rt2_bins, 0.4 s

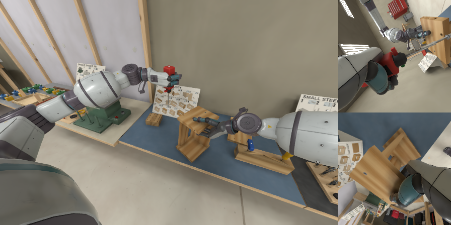R 668 179 1037, 2 100 1, 1 1 -100, 11, tips 20 39 153, 29 71 155, 5 71 154. L 720 314 1248, 89 -46 -4, 46 88 -10, 0, tips 13 -57 141, 27 -38 131, 8 -44 97. Base. Head 33 36. Camera 193 47 1451, 68 44 -59, 54 -84 0

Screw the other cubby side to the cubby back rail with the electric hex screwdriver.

0 128 128 128 128 128 128 254 128 128 128 128 128 128 128 128 128 119 96 140 127 128 122 255 128 128 128 128 128 128 128 128 128 128 128 128 128 128
